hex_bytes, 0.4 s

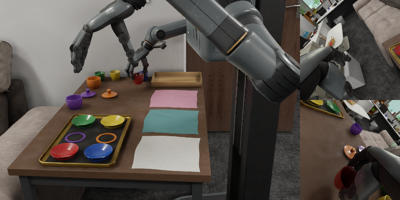R -81 509 1556, -5 100 6, -87 -1 -49, 48, tips 17 13 123, 26 78 125, 6 77 125, -13 42 57. L -103 195 702, 0 100 0, 100 0 9, 96, tips 17 13 122, 29 -106 123, 6 -107 125, -18 -107 121. Base. Camera 584, -2 38 92, 100 4 0

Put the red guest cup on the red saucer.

A37B5478E8027EF7D0A73800800800800800800800800800800800800800800800800800800000800800800800800800800800800800800800800800800
